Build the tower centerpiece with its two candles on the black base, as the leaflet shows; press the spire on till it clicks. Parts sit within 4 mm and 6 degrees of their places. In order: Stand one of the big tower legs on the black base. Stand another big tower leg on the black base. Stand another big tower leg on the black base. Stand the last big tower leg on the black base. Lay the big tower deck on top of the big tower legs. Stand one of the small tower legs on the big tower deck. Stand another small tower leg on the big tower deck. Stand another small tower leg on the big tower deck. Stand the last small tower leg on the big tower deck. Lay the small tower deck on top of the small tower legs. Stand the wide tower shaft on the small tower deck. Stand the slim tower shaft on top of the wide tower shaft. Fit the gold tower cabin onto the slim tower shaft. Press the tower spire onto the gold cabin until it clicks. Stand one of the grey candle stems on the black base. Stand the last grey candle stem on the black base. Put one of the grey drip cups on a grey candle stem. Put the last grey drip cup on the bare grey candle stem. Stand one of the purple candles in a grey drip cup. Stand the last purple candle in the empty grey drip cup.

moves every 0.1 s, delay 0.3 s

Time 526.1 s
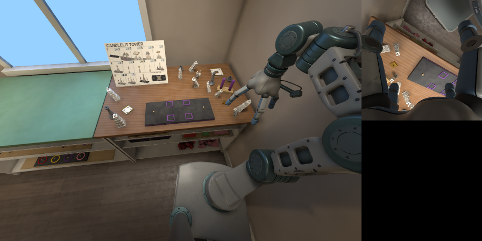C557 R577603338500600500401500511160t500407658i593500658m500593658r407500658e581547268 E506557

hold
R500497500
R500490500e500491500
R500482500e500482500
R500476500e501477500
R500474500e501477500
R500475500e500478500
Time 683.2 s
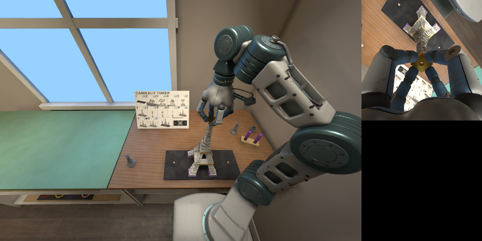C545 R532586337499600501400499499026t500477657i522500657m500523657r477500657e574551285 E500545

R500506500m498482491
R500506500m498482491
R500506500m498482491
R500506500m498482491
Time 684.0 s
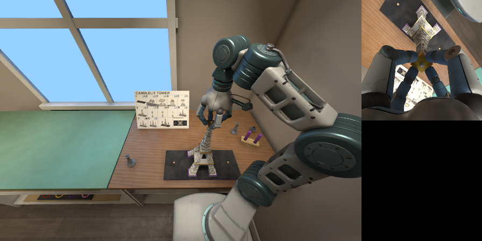C545 R532591337499600501400499499026t500477657i522500657m500523657r477500657e575551284 E500545

Rt500508497i489500495m499487494r512500495
Rt500503499i496500498m500495498r504500498
Rt500499500i501500500m500501500r499500500
Rt500497500i503500500m500503500r497500500
Rt500495500i505500500m500505500r495500500
Rt500492500i509500500m500508500r492500500
Ri507500500r494500500
Rm500504500
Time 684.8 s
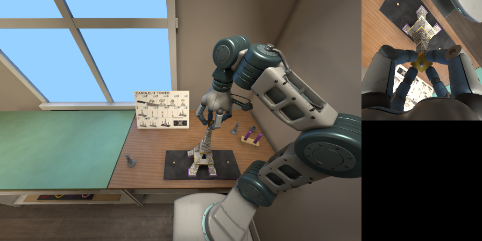C545 R532591337499600501400499499031t500475657i525500657m500525657r474500657e575551284 E500545

R500498500
R501489500501501500500
R501480501502503501500
R503475505505510504500
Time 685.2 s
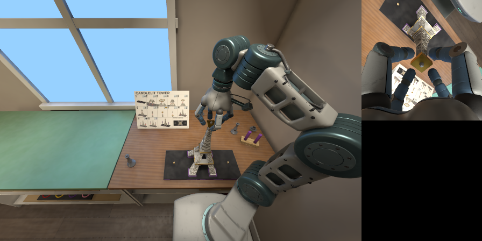C545 R532591337499600501400499499045t500468657i532500657m500532657r468500657e575551284 E500545

R507476511506518507500
R513486520504525506500
R517498529499528503500
R517509533495528499500
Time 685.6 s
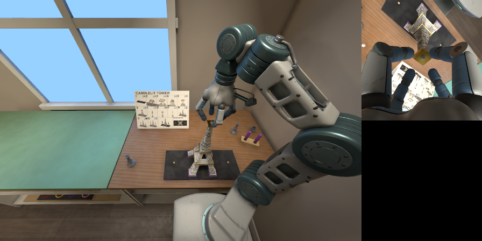C545 R534581339494600507401493513046t500468657i532500657m500532657r468500657e575551284 E500545

R517516533493527496500i501500500e490502527
R517520532494528496500t500507498i490500497m500489496r511500497e493504528
R519523532496530497500t500502500i498500500m500498500r502500500
R519526533498532498500t500510496i485500494m500484494r515500494
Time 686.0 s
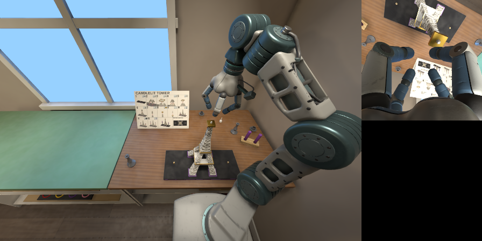C545 R540582350495600505412493548046t500468657i532500657m500532657r468500657e570551292 E500545

R519527535499533499500t500498501i503500501m500503501r498500501
R520528535500534500500i504500502m500505502r496500502
R520529536501534500500t500495503
R520529536501535499500
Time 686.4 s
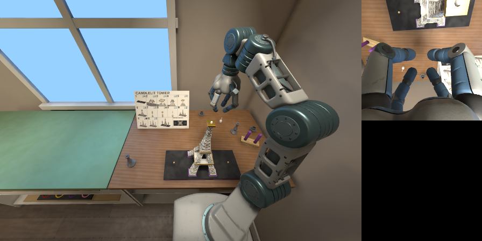C545 R549594366500600499448501585028t500475655i523500654m500522654r478500654e569553302 E500545

R520529535501535499500
R520529535501534500500r499500500
R519529535501534500500e503514527
R519530535501534500500e500513528
